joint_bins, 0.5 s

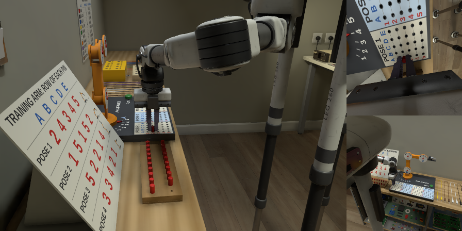R joints -58 93 104 134 98 77 13, 576 -49 45, 0 -1 -100, -100 0 0, 10. Torso joints 659. Camera 610 815 430, -11 -92 -37, -99 11 1

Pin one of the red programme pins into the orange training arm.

128 128 128 128 128 128 128 62 128
